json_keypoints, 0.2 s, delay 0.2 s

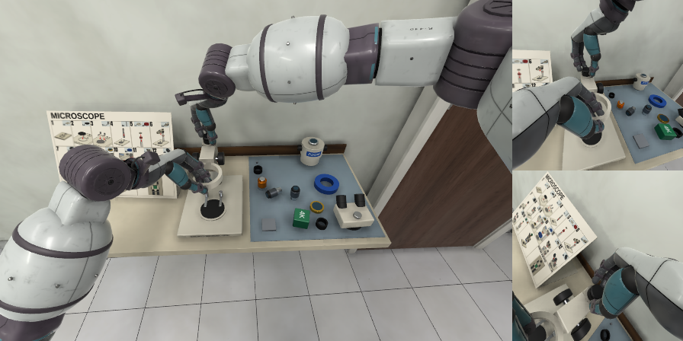R 822 118 967, 1 -1 -100, 88 48 0, 35, tips 20 29 153, 34 84 155, 9 84 154. L 646 120 922, 1 -58 -82, -100 -2 0, 5, tips 21 -47 153, 34 -73 155, 10 -73 154. Base. Head -3 43. Camera 231 -4 1355, 73 -4 -68, -5 -100 0
{"right": {"points": [821.4, 119.8, 1087.5, 798.0, 104.9, 967.5, 846.3, 131.4, 967.5], "thumb": [19.8, 28.6, 153.0], "index": [34.2, 84.5, 154.5], "middle": [8.8, 83.7, 153.8]}, "left": {"points": [644.3, 189.1, 1019.6, 633.2, 119.7, 921.5, 658.6, 120.2, 921.6], "thumb": [21.3, -46.9, 153.1], "index": [33.5, -73.0, 154.5], "middle": [9.5, -72.5, 154.1]}, "base": [0.0, 0.0, 0.000], "head": [-0.051, 0.748]}

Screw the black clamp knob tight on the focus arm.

{"right": {"points": [822.1, 117.8, 1086.0, 808.1, 94.4, 966.0, 836.8, 140.4, 966.0], "thumb": [20.8, 30.5, 153.0], "index": [34.2, 85.1, 154.5], "middle": [8.8, 84.7, 153.9]}, "left": {"points": [644.2, 188.9, 1018.8, 635.5, 119.8, 920.6, 655.4, 120.1, 920.7], "thumb": [21.5, -60.8, 148.9], "index": [32.7, -67.0, 152.8], "middle": [8.8, -65.5, 151.1]}, "base": [-0.2, 0.1, 0.000]}
